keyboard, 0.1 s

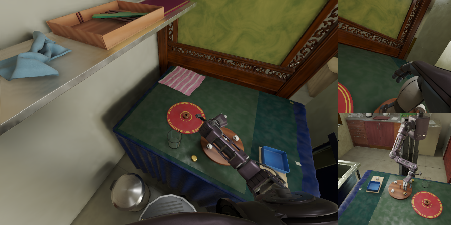R 265 600 420, 12 88 47, 85 -33 41, 56, tips 12 5 105, 20 74 105, 5 73 105, -8 34 56, -18 33 50. Base. Camera 724, 0 78 62, 100 0 0

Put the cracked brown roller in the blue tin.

> d2 s2 e1
